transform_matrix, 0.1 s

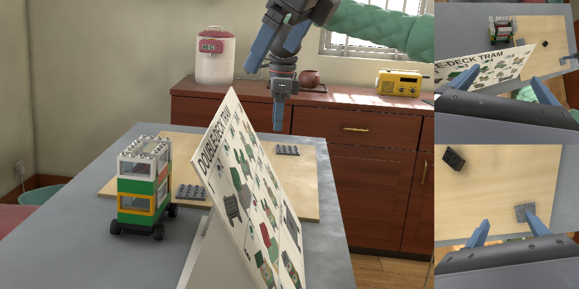R 618 -206 107, 1 0 -100, -23 -97 0, 77. L 789 305 349, 26 -43 -87, -67 -73 16, 110. Base. Camera 997 1031 440, -17 -94 -30, -99 16 5
right matrix: 0.972 -0.233 0.008 0.618 -0.233 -0.972 0.001 -0.206 0.008 -0.003 -1.000 0.107; gripper: 0.077
left matrix: 0.700 -0.666 0.257 0.789 -0.537 -0.728 -0.426 0.305 0.471 0.160 -0.867 0.349; gripper: 0.110
base: 0.000 0.000 0.000

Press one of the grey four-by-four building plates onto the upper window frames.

right matrix: 0.976 -0.217 0.000 0.580 -0.217 -0.976 -0.004 -0.242 0.001 0.003 -1.000 0.090
left matrix: 0.700 -0.666 0.257 0.788 -0.537 -0.729 -0.425 0.305 0.471 0.160 -0.868 0.349
